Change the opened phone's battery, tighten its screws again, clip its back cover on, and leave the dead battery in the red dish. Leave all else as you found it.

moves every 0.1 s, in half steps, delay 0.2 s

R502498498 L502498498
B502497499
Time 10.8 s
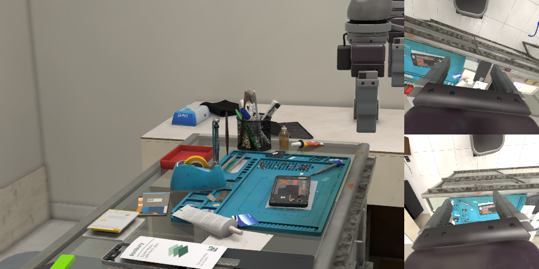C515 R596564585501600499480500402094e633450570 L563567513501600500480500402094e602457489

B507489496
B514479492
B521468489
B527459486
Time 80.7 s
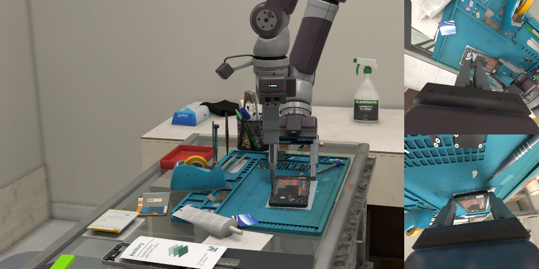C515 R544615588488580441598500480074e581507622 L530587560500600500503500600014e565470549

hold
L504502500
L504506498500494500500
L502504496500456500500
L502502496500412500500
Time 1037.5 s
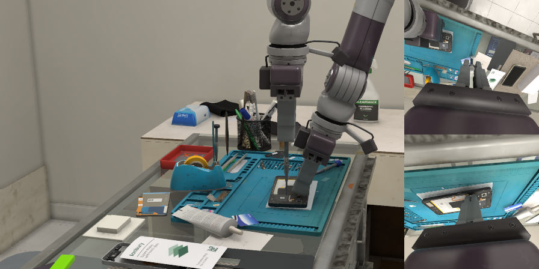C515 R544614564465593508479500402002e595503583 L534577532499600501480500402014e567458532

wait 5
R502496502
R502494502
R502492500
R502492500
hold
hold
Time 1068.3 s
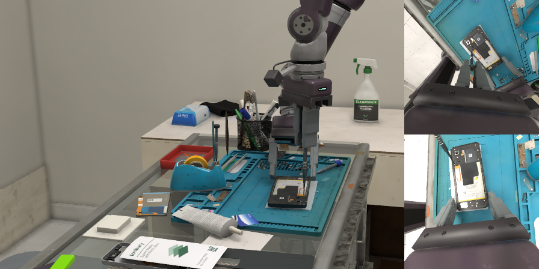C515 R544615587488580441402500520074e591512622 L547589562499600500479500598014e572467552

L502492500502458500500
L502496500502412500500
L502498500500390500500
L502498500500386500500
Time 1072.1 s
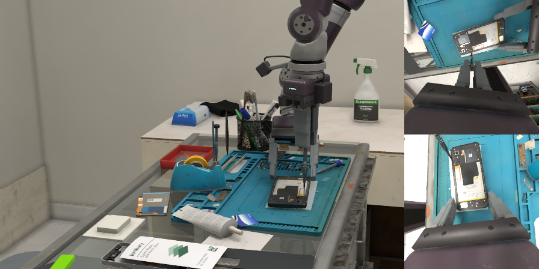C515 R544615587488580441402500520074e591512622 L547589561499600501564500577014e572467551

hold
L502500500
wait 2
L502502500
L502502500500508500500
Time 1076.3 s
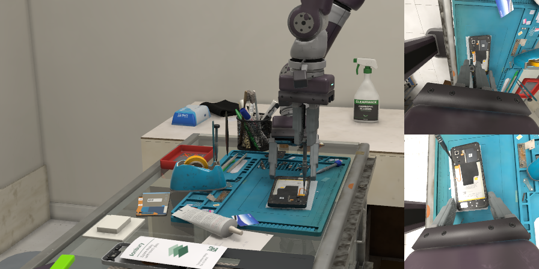C515 R544615587488580441402500520074e591512622 L547589562499600501403499526014e573467551

L502498500500386500500
L502498500502384498500
L502498500502386498500
L500500498502386500500
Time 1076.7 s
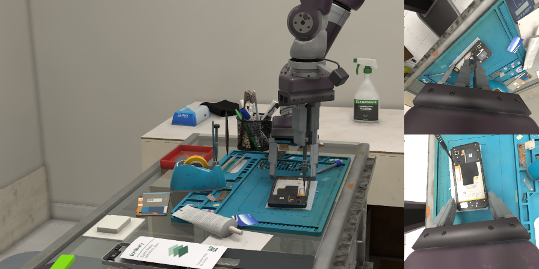C515 R544615587488580441402500520074e591512622 L547588562499600500416500446014e573467551

L500500498502386500500
L502498500502384500500
L504498500502384500500
L504498500502384498500
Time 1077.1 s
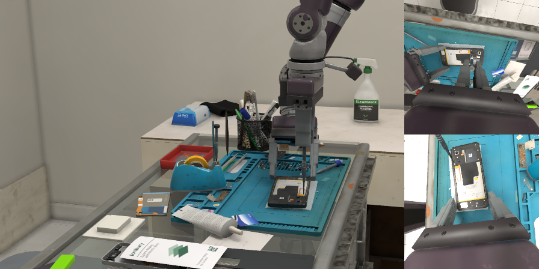C515 R544615587488580441402500520074e591512622 L546589561499600501483500401014e572467551

L502498500502386498500
L502498500502386500500
L502498498500386500500
L504498498500384500500
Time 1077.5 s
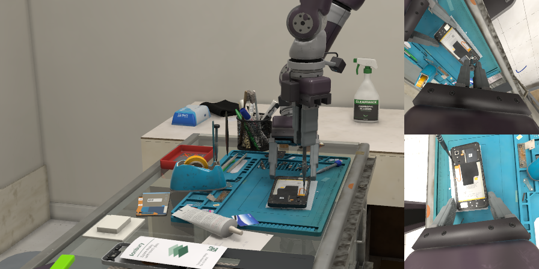C515 R544615587488580441402500520074e591512622 L546589561499600501562501421014e572467551

L502498500502386500500
L504498500502386500500
L502498500502384500500
L504498500502386500500
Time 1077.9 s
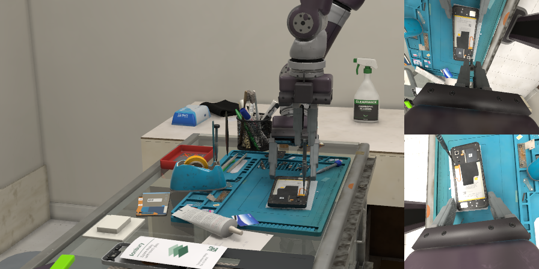C515 R544615587488580441402500520074e591512622 L547589561499600501600501494014e573467551

L504498500502384500500
L504498500500394500500
L502500500500432500500
L502500500500474500500
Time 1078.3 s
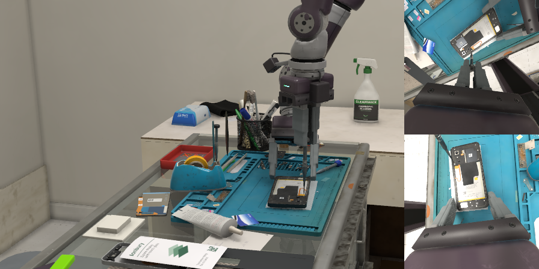C515 R544615587488580441402500520074e591512622 L547588561499600500573500568014e573467551

L502500500
L502500500500500500500
hold
L502498500
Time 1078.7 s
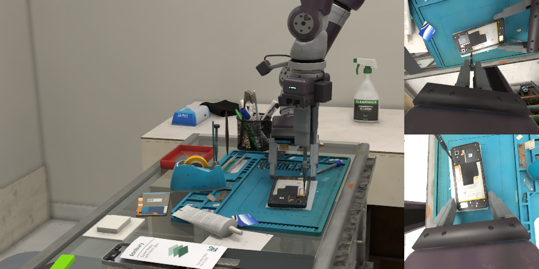C515 R544615587488580441402500520074e591512622 L547589561499600500565500576014e572467551

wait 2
L502498500500498500500
L502500502
hold
L504502500
hold
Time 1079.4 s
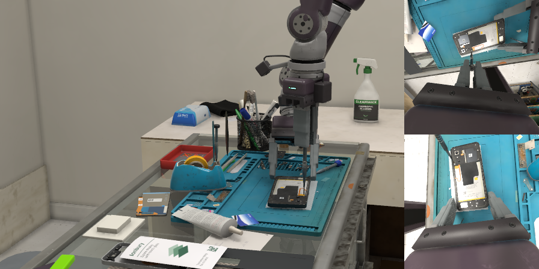C515 R544615587488580441402500520074e591512622 L547589562499600500564500577014e572468551

L502500500
hold
hold
L502500500
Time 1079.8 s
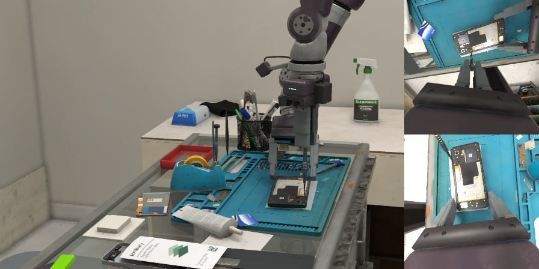C515 R544615587488580441402500520074e591512622 L547589562499600500564500577014e572468551

L502500500500508500500
L502500500500546500500
L502502500500588502500
L502502500500610502500
L502500500500616500500
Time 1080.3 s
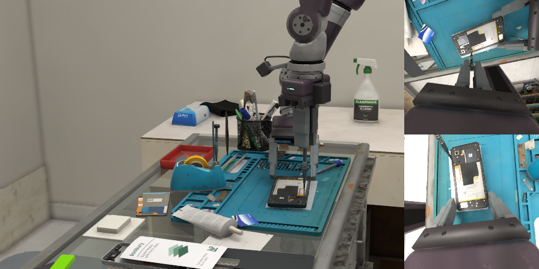C515 R544615587488580441402500520074e591512622 L547589562499600500579500561014e572468551

L502500500498618500500
L502500500498616500500
L502500498500616502500
L502500498500616502500
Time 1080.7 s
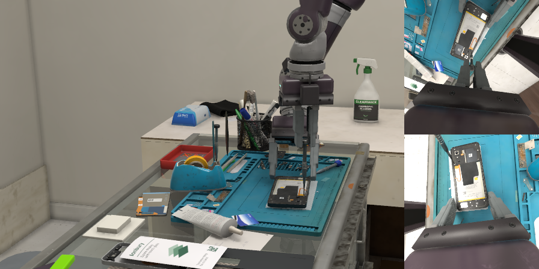C515 R544615587488580441402500520074e591512622 L547589562499600500598501482014e572468551

L502500500498616502500
L502502500498614500500
L502500500498614500500
L502500500498614502500
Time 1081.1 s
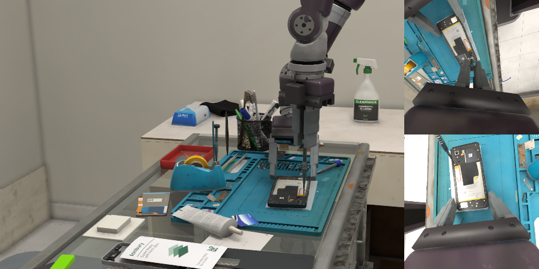C515 R544615587488580441402500520074e591512622 L547589562499600501553501415014e572468551

L502502500498616502500
L502500500498616500500
L502500500498616500500
L502500500498616502500
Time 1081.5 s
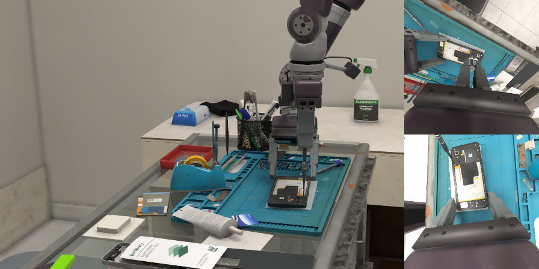C515 R544615587488580441402500520074e591512622 L547589562499600500473500404014e572468551

L504500498500616502500
L502500498500614502500
L502500500498614502500
L502500500498614502500
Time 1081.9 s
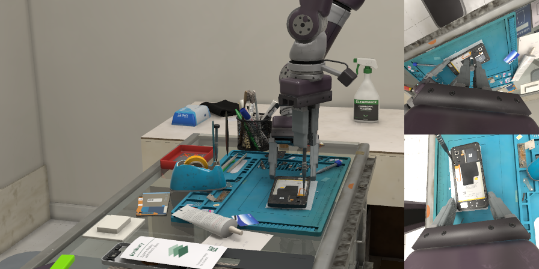C515 R544615587488580441402500520074e591512622 L547589562499600501410500456014e572468551

L502500500498616502500
L502500500498614502500
L502500500498616502500
L502500500498616502500
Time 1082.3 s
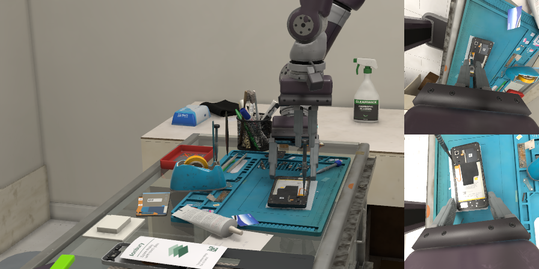C515 R544615587488580441402500520074e591512622 L547589562499600501407499537014e572468551

L502500498498614502500
L502500498500606500500
L502496500500570500500
L502490500500520500500
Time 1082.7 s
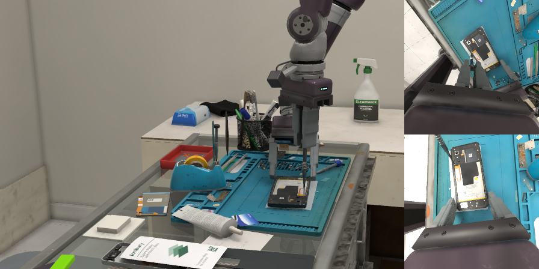C515 R544615587488580441402500520074e591512622 L547589562499600501473499596014e572468551

L502490500500458500500
L504494500500410500500
L504498500500388500500
L502498500502388500500
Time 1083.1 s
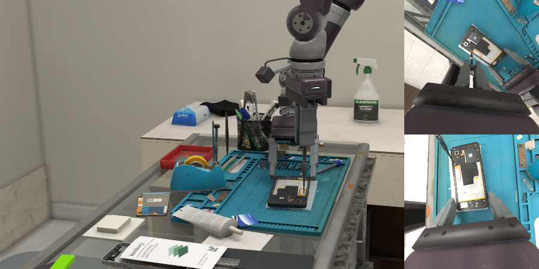C515 R544615587488580441402500520074e591512622 L547588562499600500463499593014e573467551

L500498500502388500500
L502498500502384500500
L502498500500384498500
L504498500502386498500
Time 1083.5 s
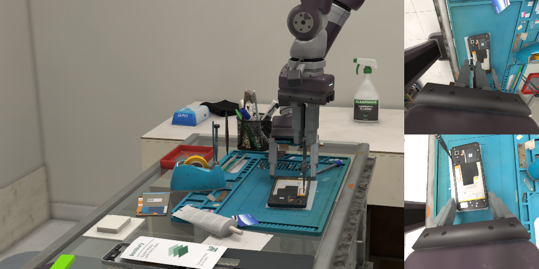C515 R544615587488580441402500520074e591512622 L547588562499600501407499536014e573467551

L502500500502386500500
L502500500502384500500
L502498500502384498500
L502498500502386498500
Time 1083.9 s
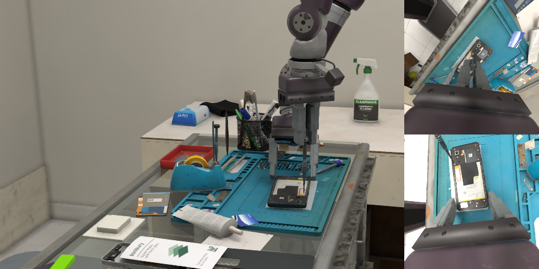C515 R544615587488580441402500520074e591512622 L547588562499600501411499455014e573467551

L502498498500386498500
L504498498500386500500
L504498500502384500500
L502498500502384500500
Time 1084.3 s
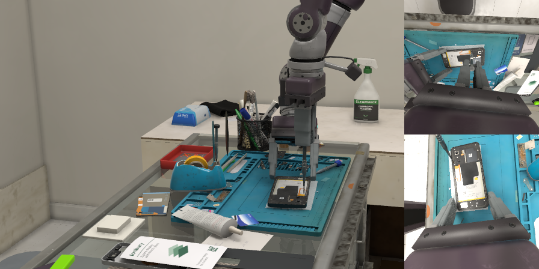C515 R544615587488580441402500520074e591512622 L547588561500600500473500404014e573467551

L502498500502384500500
L502498500502386500500
L504498500502386500500
L502498500502384498500
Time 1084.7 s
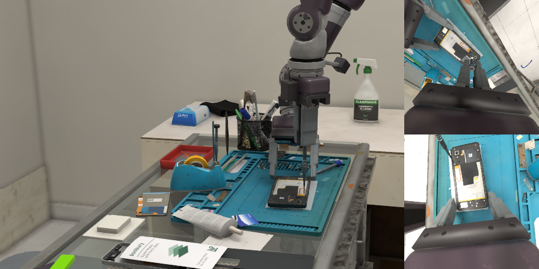C515 R544615587488580441402500520074e591512622 L547588561499600501553501416014e573467551

L502498500502384500500
L502498500500386500500
L504498500500386500500
L504498500502384500500
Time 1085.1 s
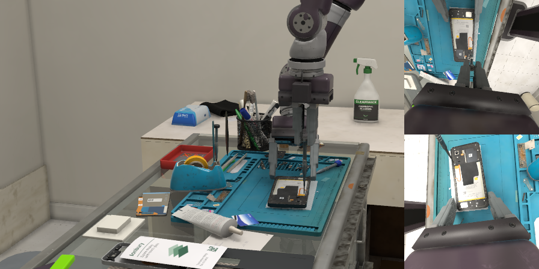C515 R544615587488580441402500520074e591512622 L547588561499600501599501483014e573467551

L502498500502384500500
L502498500502394500500
L502500500500432500500
L502500500500472500500
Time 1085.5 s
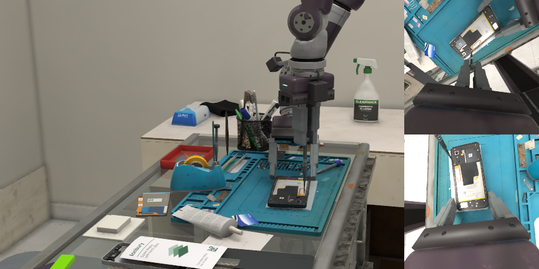C515 R544615587488580441402500520074e591512622 L547588561499600501579500561014e573467551

hold
hold
L504500500
hold
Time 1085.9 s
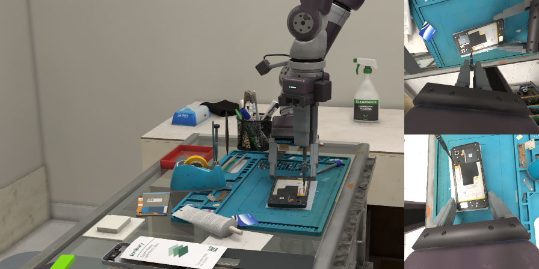C515 R544615587488580441402500520074e591512622 L547589561499600500564500576014e573467551

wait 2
L502500500
L502502502
L502502502
L502502500
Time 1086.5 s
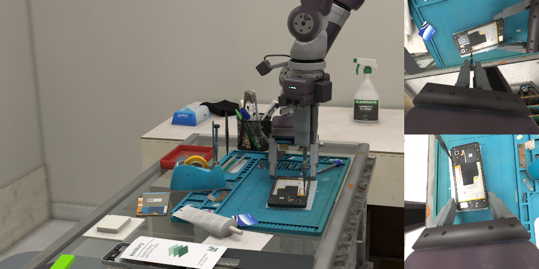C515 R544615587488580441402500520074e591512622 L547589561499600500565500576014e572468551

hold
hold
hold
L502498500
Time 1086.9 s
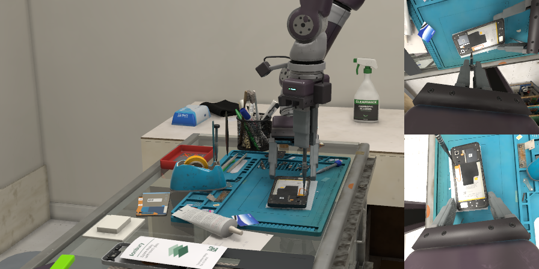C515 R544615587488580441402500520074e591512622 L547589562499600501565500576014e572468551

L502494500
hold
hold
L502500498
hold
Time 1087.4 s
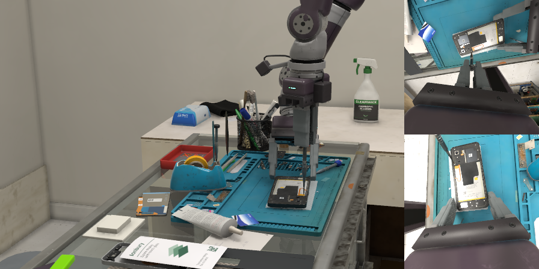C515 R544615587488580441402500520074e591512622 L547589562499600500565500576014e573467551

L502502500
L502502500
hold
hold
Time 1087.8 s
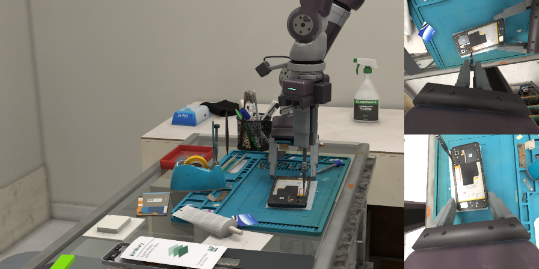C515 R544615587488580441402500520074e591512622 L547590561499600500565500576014e572468551

L504502500
L502502500500504500500
L502504500500534500500
L502504500500566500500
R502498500500500500500 L502504500498584500500
